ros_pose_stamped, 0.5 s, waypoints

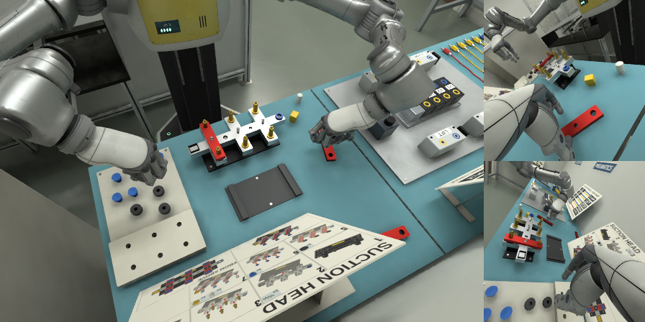R 607 -145 153, 0 0 -100, 34 94 0, 18, tips 15 27 134, 17 75 135, 7 47 80, -11 44 71. L 556 318 31, 0 0 -100, 16 99 0, 29, tips 15 -19 122, 17 -82 123, 7 -47 80, -11 -43 71. Base. Camera 911 -21 642, -50 13 -86, 25 97 0
right_pose: {position: {x: 0.6070, y: -0.1446, z: 0.1530}, orientation: {x: 0.173, y: 0.985, z: -0.001, w: 0.001}}
right_gripper: {position: 0.0182}
right_thumb: {thumb_x: 0.0147, thumb_y: 0.0266, thumb_z: 0.1338}
right_index: {index_x: 0.0166, index_y: 0.0753, index_z: 0.1351}
right_middle: {middle_x: 0.0067, middle_y: 0.0466, middle_z: 0.0797}
right_ring: {ring_x: -0.0106, ring_y: 0.0438, ring_z: 0.0712}
left_pose: {position: {x: 0.5561, y: 0.3184, z: 0.0314}, orientation: {x: 0.080, y: 0.997, z: 0.000, w: 0.002}}
left_gripper: {position: 0.0289}
left_thumb: {thumb_x: 0.0145, thumb_y: -0.0191, thumb_z: 0.1223}
left_index: {index_x: 0.0165, index_y: -0.0817, index_z: 0.1234}
left_middle: {middle_x: 0.0068, middle_y: -0.0467, middle_z: 0.0803}
left_ring: {ring_x: -0.0107, ring_y: -0.0435, ring_z: 0.0713}
base: {forward: 0.0000, left: 0.0000, turn_left: 0.000}

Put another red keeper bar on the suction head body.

right_pose: {position: {x: 0.6069, y: -0.1447, z: 0.1530}, orientation: {x: 0.173, y: 0.985, z: -0.001, w: 0.001}}
right_gripper: {position: 0.0184}
right_thumb: {thumb_x: 0.0143, thumb_y: 0.0268, thumb_z: 0.1338}
right_index: {index_x: 0.0165, index_y: 0.0748, index_z: 0.1350}
right_middle: {middle_x: 0.0066, middle_y: 0.0468, middle_z: 0.0800}
right_ring: {ring_x: -0.0106, ring_y: 0.0431, ring_z: 0.0705}
left_pose: {position: {x: 0.5524, y: 0.3190, z: 0.0284}, orientation: {x: 0.080, y: 0.997, z: 0.000, w: 0.002}}
left_gripper: {position: 0.0236}
left_thumb: {thumb_x: 0.0155, thumb_y: -0.0231, thumb_z: 0.1223}
left_index: {index_x: 0.0175, index_y: -0.0767, index_z: 0.1234}
left_middle: {middle_x: 0.0069, middle_y: -0.0468, middle_z: 0.0798}
left_ring: {ring_x: -0.0107, ring_y: -0.0436, ring_z: 0.0705}
